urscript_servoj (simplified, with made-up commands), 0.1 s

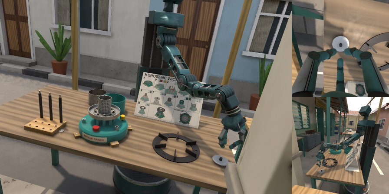R joints -13 52 53 21 -71 148, 666 178 106, 0 0 -100, -71 -70 0, 25, tips 0 -21 153, 18 10 152, -18 10 152. Torso joints 630. Base. Camera 1328 -402 595, -90 23 -36, 20 97 12
servoj([-0.2354, 0.9067, 0.9334, 0.3581, -1.2418, 2.5885])
rq_move(212)
set_thumb([0.000, -0.021, 0.153])
set_index([0.018, 0.010, 0.152])
set_middle([-0.018, 0.010, 0.152])
set_torso([0.630])
set_base([0.000, 0.000, 0.0000])

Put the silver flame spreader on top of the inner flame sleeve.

servoj([-0.2354, 0.9125, 0.9525, 0.3552, -1.2653, 2.5977])
rq_move(211)
set_thumb([0.000, -0.020, 0.153])
set_middle([-0.018, 0.011, 0.152])
set_torso([0.603])
set_base([0.000, 0.000, -0.0001])
